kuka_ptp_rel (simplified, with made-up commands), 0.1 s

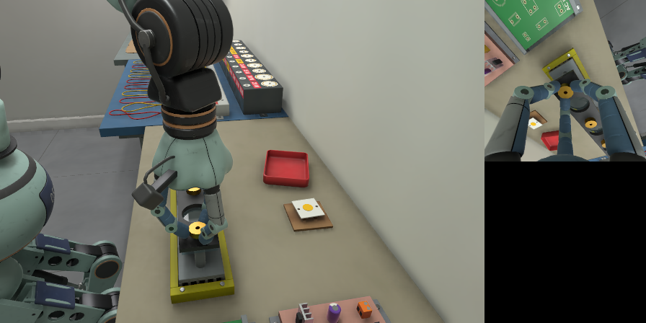R joints 58 26 100 11 48 -165, 249 -425 104, 0 -1 -100, -18 98 0, 19, tips 0 -17 146, 16 8 146, -15 8 146. Torso joints 197. Base. Camera 142 -744 414, 41 75 -52, 88 -47 1

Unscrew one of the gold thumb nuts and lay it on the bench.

GRIP(4.1)
